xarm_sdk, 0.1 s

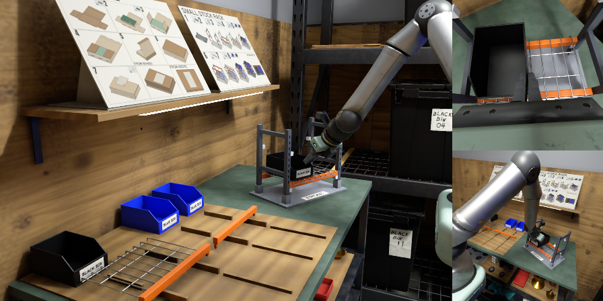R 544 -249 973, 63 -30 -72, -43 -90 0, 2. Base. Camera 176 1080 1319, 45 -86 -22, -89 -46 0
arm.set_servo_cartesian([544.2, -249.3, 973.4, 179.9, -44.0, -25.5])
arm.set_gripper_position(17)
base.move(0.0, 0.0, 0.0)

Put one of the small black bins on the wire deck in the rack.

arm.set_servo_cartesian([544.2, -249.2, 973.5, 179.4, -44.4, -25.2])
arm.set_gripper_position(133)
